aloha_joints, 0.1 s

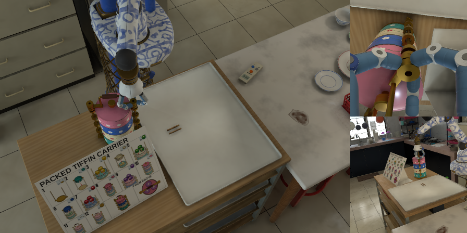R joints 6 25 -22 97 10 61 -7, 489 -179 234, 0 0 -100, 92 -40 0, 20, tips 0 -18 131, 17 1 131, -12 14 130. Torso joints 581. Base. Camera 1308 -420 1419, -49 25 -84, 46 89 -1
[0.105, 0.429, -0.377, 1.689, 0.177, 1.056, -0.124, 0.14, 0.000, -0.018, 0.131, 0.017, 0.001, 0.131, -0.012, 0.014, 0.130, 0.581, 0.000, 0.000, 0.000]

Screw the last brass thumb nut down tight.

[0.106, 0.428, -0.379, 1.687, 0.179, 1.058, -0.119, 0.04, 0.000, -0.017, 0.130, 0.014, 0.001, 0.130, -0.010, 0.011, 0.129, 0.581, 0.000, 0.000, 0.000]
